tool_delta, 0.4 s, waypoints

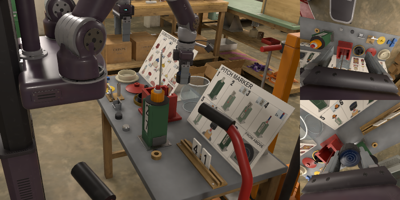R 149 483 1106, 0 100 0, 4 0 -100, 56. L -100 342 1196, 0 100 0, -38 0 92, 94. Base. Camera 743, 2 47 88, 100 -4 0

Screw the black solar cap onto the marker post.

R465522468499499466490 L500500500500500500500 B500500500
